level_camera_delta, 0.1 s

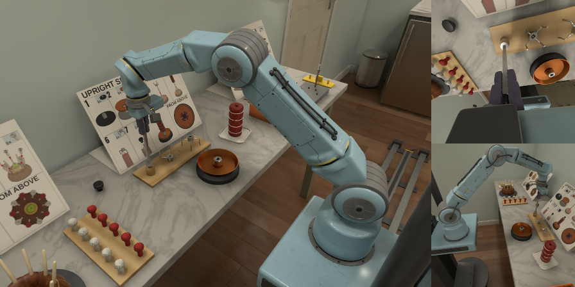R -216 531 783, 0 100 -1, 62 1 79, 7. Base. Camera 722, 0 60 80, 100 -1 0

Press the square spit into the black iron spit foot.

R506469500500500500493
